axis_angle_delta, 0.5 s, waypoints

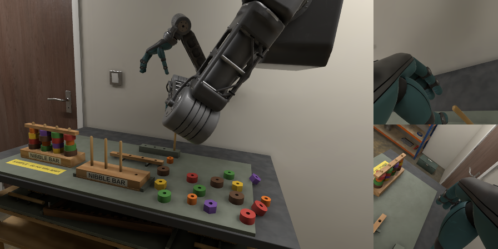R 483 -148 403, 0 0 -100, 100 0 0, 96, tips 15 -12 123, 21 106 124, 4 106 125, -13 107 122. L 386 -164 189, 11 -19 -97, -49 84 -22, 30, tips 15 -25 124, 23 -69 125, 7 -70 125, -10 -40 66. Base. Camera 94 735 400, 24 -94 -23, -96 -26 7

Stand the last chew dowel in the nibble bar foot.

right position: 0.0 0.0 0.0; rotation: 0.91 -0.41 0.12 0.1
left position: -0.4 -0.7 -0.8; rotation: -0.39 0.59 -0.70 0.3; gripper: 3.0; thumb: 0.0 0.1 0.0; index: 0.0 0.0 0.0; middle: 0.0 0.0 0.0; ring: 0.0 0.0 -0.1
base: 0.0 0.0 0.0
